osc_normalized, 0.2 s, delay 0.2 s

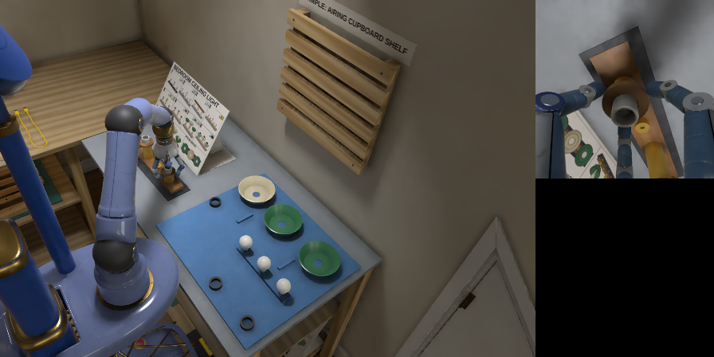R 383 381 78, 0 0 -100, -66 75 0, 58, tips 0 -36 147, 32 19 147, -33 18 146. Base. Camera -57 -716 1200, 46 54 -70, 81 -58 8

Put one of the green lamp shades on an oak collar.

[0.000, 0.001, 0.051, 0.000, 0.000, 0.000, 0.14, 0.000, 0.000, 0.000, 0.000, 0.000, 0.000, 0.000, 0.000, 0.000, 0.000, 0.000, 0.000]
